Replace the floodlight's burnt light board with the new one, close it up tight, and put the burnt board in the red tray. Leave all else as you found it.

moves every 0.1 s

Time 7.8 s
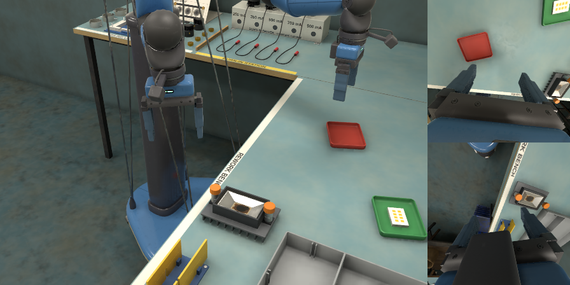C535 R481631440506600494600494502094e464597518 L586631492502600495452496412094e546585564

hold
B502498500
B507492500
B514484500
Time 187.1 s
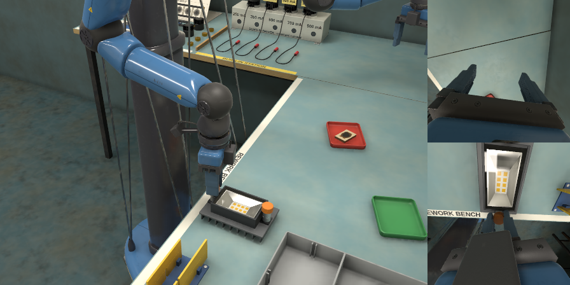C535 R501665435500600500467500406023e438586480 L657631563505600500565496424094e576585552

R499500500500553500500
R500500500500553500500
R500500500500554500500
R500500500500554500500
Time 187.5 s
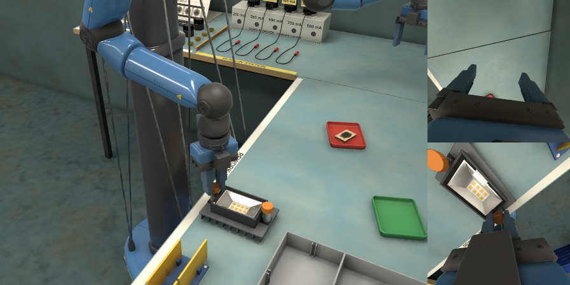C535 R501665435500600500408500460023e438586480 L657631563505600500564496424094e576585552

R500500500500554500500
R500500500500553500500
R500500500500553500500
R500500500500554500500
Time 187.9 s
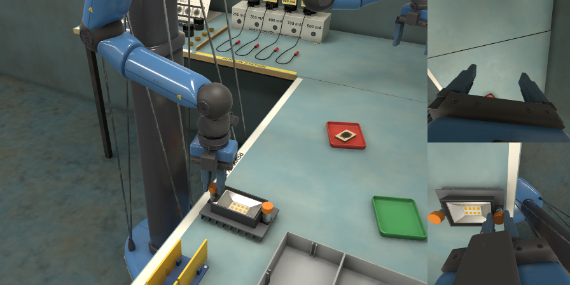C535 R501665435500600500408500540023e438586480 L657631563505600500564496424094e576585552

R500500500500554500500
R500500500500554500500
R500500500500554500500
R500500500500554500500
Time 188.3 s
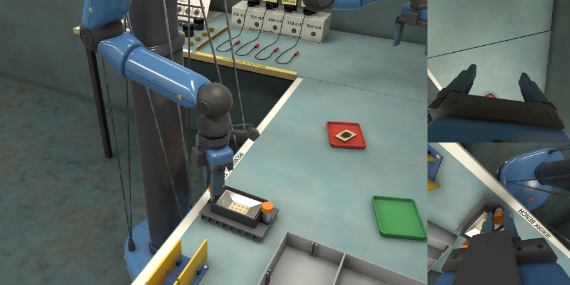C535 R501665435500600500468500595023e438586480 L657631563505600500564496424094e576585552

R500500500500553500500
R500500500500550500511
R500500500500533500500
R500500500500514500500
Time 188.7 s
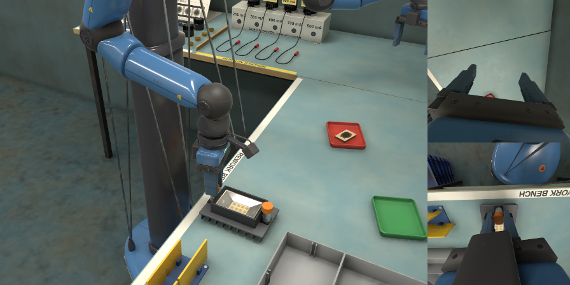C535 R501665435500600500535500594023e438586480 L657631563505600500564496424094e576585552

hold
hold
hold
hold
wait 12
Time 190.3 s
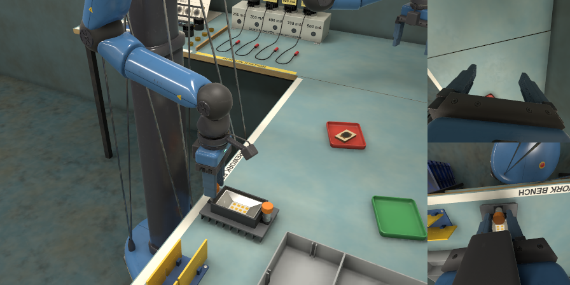C535 R501665435500600500538500593034e438586480 L657631563505600500564496424094e576585552

hold
R500500500500477500500
R499500500500454500500
R499500500500447500500
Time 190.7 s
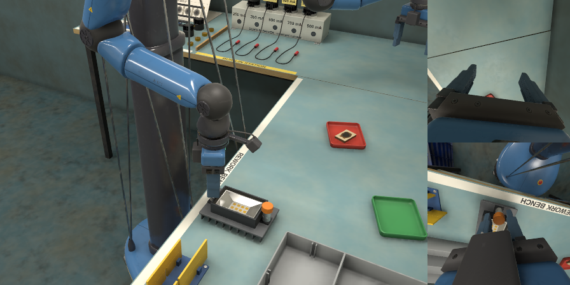C535 R501665435500600500494500600034e438586480 L657631563505600500564496424094e576585552

R500499500500447500500
R500499500500447500500
R500500500500446500500
R500500500500446500500
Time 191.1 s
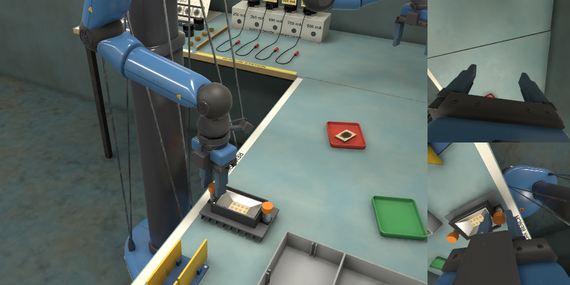C535 R501665435500600500423500563034e438586480 L657631563505600500564496424094e576585552

R500500500500446500500
R499500500500446500500
R499500500500447500500
R500500500500447500500
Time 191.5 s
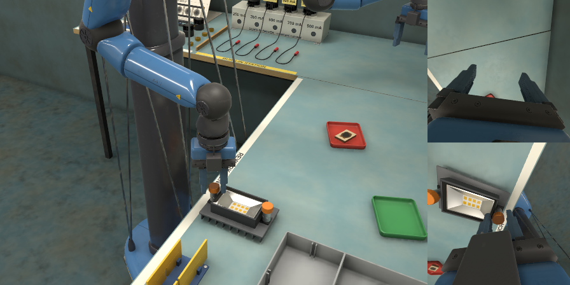C535 R501665435500600500401500487034e438586481 L657631563505600500564496424094e576585552

R500500500500446500500
R500499500500446500500
R500499500500447501500
R500500500500447501500
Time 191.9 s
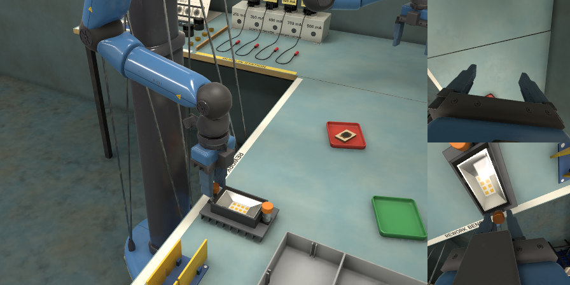C535 R501665435500600500442500418034e438586480 L657631563505600500564496424094e576585552

R500500500500446500500
R500500500500446500500
R500500500500446500500
R500500500500447500500
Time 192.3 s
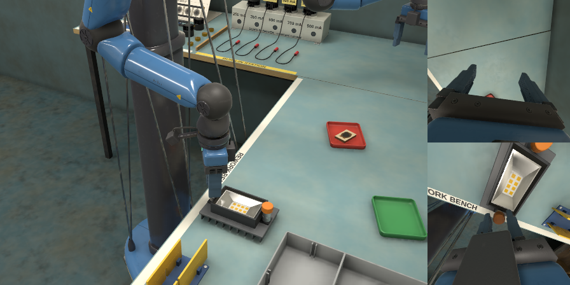C535 R501665435500600500521500402034e438586480 L657631563505600500564496424094e576585552

R500500500500447500500
R500500500500446500500
R500499500500446500500
R500499500500446500500
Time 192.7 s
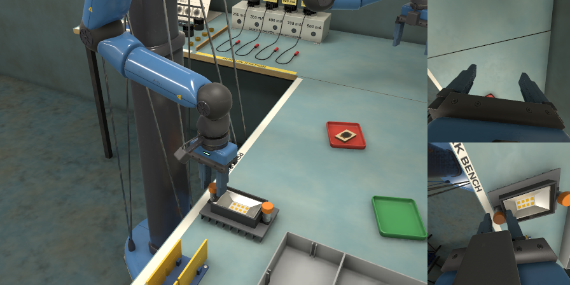C535 R501665435500600500586500449034e438586480 L657631563505600500564496424094e576585552

R499500500500446500500
R499500500500447500500
R500500500500447500500
R500500500500446500500
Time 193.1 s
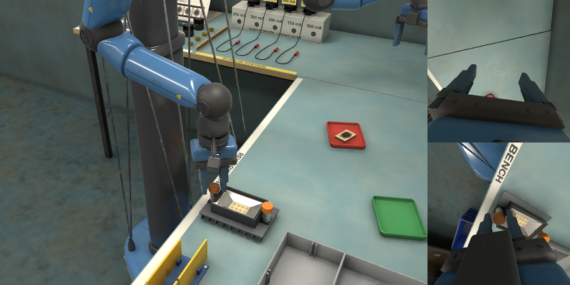C535 R501665435500600500596500529034e438586480 L657631563505600500564496424094e576585552

R500500500500450500466
R500500500500467500500
R500500500500486500500
hold
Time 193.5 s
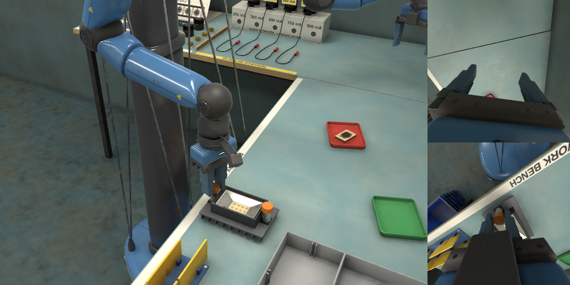C535 R501665435500600500576500565024e438586480 L657631563505600500564496424094e576585552

hold
hold
hold
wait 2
R500499500500523500500
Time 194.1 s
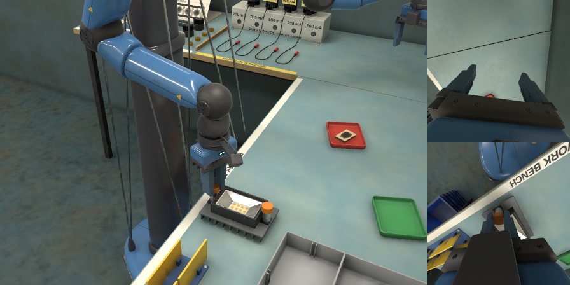C535 R501665435500600500580500561023e438586480 L657631563505600500564496424094e576585552

R500499500500546500500
R500499500500553500500
R500499500500553500500
R500499500500553500500
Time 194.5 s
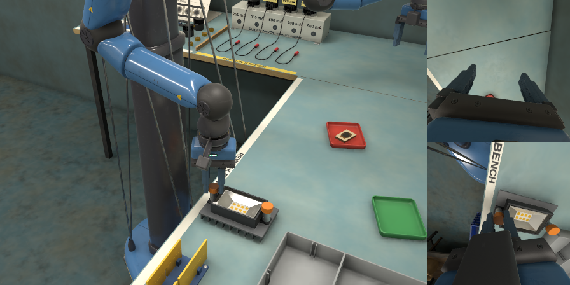C535 R501665435500600500599500485023e438586480 L657631563505600500564496424094e576586552

R500499500500554500500
R499500500500554500500
R499500500500554500500
R499500500500554500500
